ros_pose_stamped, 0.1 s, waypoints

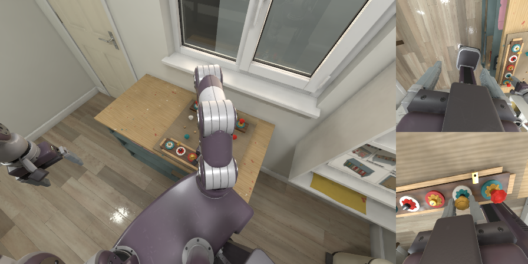R 204 -299 98, 0 -1 -100, -95 -31 0, 34. L 415 177 412, 0 0 -100, 0 -100 0, 94. Base. Head -43 57. Camera -7 -48 901, 40 -37 -84, -68 -73 0
right_pose: {position: {x: 0.2039, y: -0.2989, z: 0.0983}, orientation: {x: 0.809, y: -0.588, z: 0.003, w: 0.002}}
right_gripper: {position: 0.0339}
left_pose: {position: {x: 0.4152, y: 0.1772, z: 0.4122}, orientation: {x: -1.000, y: 0.000, z: 0.001, w: 0.000}}
left_gripper: {position: 0.0940}
base: {forward: 0.0000, left: 0.0000, turn_left: 0.000}
head: {pan: -0.745, tilt: 1.001}

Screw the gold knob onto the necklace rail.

right_pose: {position: {x: 0.2031, y: -0.2965, z: 0.0922}, orientation: {x: 0.809, y: -0.588, z: 0.000, w: -0.003}}
right_gripper: {position: 0.0261}
left_pose: {position: {x: 0.4147, y: 0.1764, z: 0.4125}, orientation: {x: -1.000, y: 0.000, z: 0.000, w: 0.000}}
base: {forward: 0.0003, left: -0.0003, turn_left: 0.000}
head: {pan: -0.738, tilt: 0.999}
